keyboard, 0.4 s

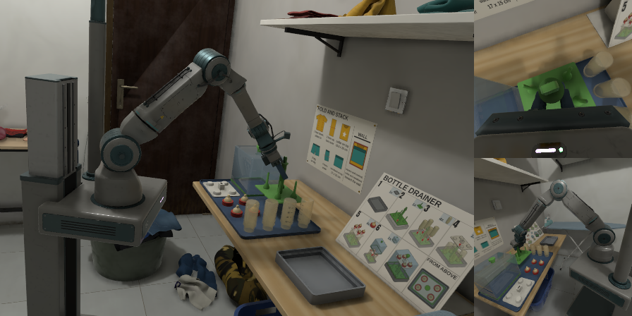R 250 468 1405, 59 81 5, 8 0 -100, 21. Base. Camera 625, 4 29 96, 99 -12 0

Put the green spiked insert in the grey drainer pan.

> d4 r89 s23 l1 x21
